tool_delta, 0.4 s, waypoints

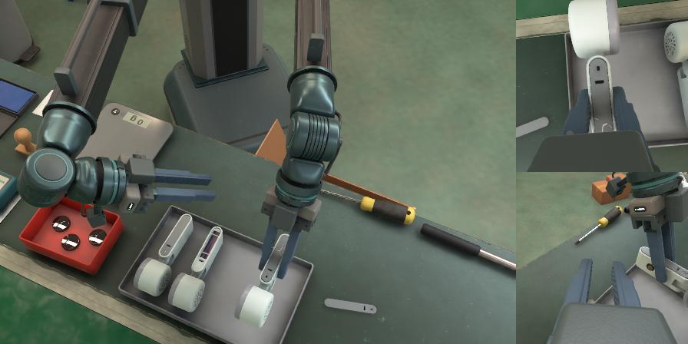R -73 696 440, 85 47 24, 28 -1 -96, 20. L 38 790 348, -21 86 -46, -90 1 43, 22. Camera 1644, 1 83 56, 100 -2 0

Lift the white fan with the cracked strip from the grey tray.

R499500508500498500500 L473558481473502544478
